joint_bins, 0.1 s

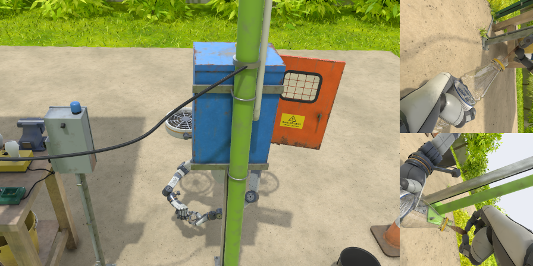R joints -34 25 40 111 101 -63 -104, 331 -319 305, 63 6 -77, 41 82 39, 2, tips 18 33 107, 19 56 109, 7 45 62, -10 43 56, -22 42 51. L joints 43 -5 -117 63 38 10 138, 206 -277 205, -55 -83 0, -61 40 68, 21, tips 16 -23 123, 20 -66 124, 4 -53 124, -12 -55 120, -27 -88 109. Torso joints 23. Camera 1777 -324 2029, -82 5 -57, 4 100 3

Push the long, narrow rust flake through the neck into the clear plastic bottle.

126 126 128 129 128 128 126 0 128 128 128 128 128 128 128 128 128 128 128 128 128 128 128 128 128 128 128 128 128 128 17 128 128 128 128 128 128 128 128 128 128 128 128 128 128 128 128
